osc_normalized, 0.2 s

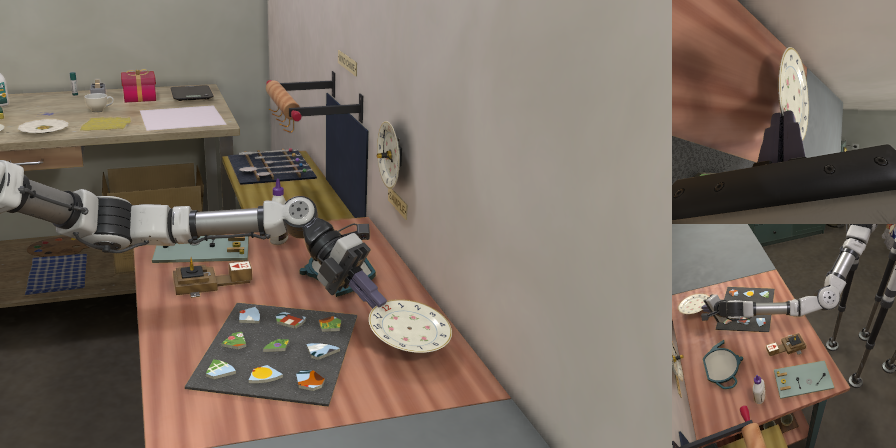R 939 -57 72, 47 -74 -48, 26 -40 88, 2. Base. Camera 549 -1207 744, 24 89 -39, 97 -26 1

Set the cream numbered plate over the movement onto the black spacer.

[-0.067, 0.064, 0.119, -0.175, -0.120, 0.031, 1.00, 0.000, 0.000, 0.000]
